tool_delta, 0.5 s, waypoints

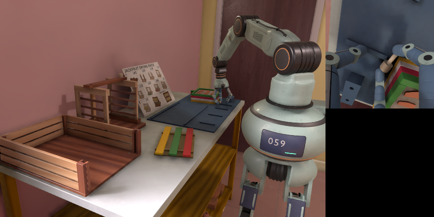R 383 422 1538, 12 99 -5, -82 12 56, 50, tips 0 -33 146, 29 16 146, -28 16 147. Base. Camera 1253, 0 30 96, 100 -2 0

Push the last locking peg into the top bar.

R500500498500500500475t500510497i488493496m513493496 B500500500
